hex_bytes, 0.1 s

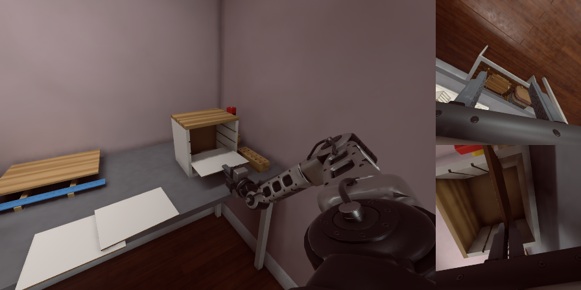R 31 415 649, -47 -1 89, 0 100 1, 4. L -735 285 -194, -13 99 11, -61 1 -79, 70. Base. Head -52 25. Camera 1242, 0 43 90, 100 0 0

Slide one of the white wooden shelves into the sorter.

7FE8018AF800800800FFF8008008008008008005DA800800800800800
